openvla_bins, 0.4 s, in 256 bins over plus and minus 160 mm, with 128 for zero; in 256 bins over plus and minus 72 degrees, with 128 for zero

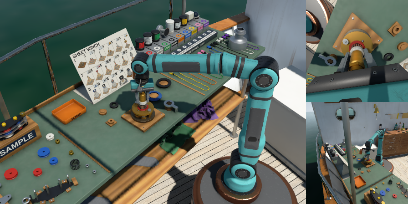R -54 -9 1647, 1 77 64, -99 9 -10, 40. Base. Camera 1168, 0 -77 -64

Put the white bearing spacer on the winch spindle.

128 128 128 128 128 128 128 128 128 128
